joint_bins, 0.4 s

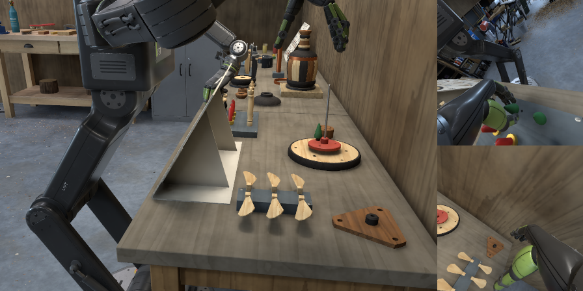R joints 98 54 -66 120 -104 98 -119, 448 -203 375, 0 0 -100, 100 0 0, 96, tips 15 -12 123, 21 106 124, 4 106 125, -13 107 122, -28 104 102. L joints 47 96 -79 117 114 -77 -124, 183 390 76, 0 0 -100, 70 71 0, 19, tips 15 -27 125, 24 -62 126, 6 -61 126, -10 -41 61, -22 -40 55. Torso joints 453. Base. Camera 362 -1007 464, -11 93 -36, 99 12 1

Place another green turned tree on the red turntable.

128 128 128 128 128 128 128 255 128 128 128 128 128 128 128 128 128 128 128 128 128 128 128 135 137 138 137 136 119 138 12 128 128 128 128 128 128 128 128 128 128 128 128 128 128 128 128 128 128 128
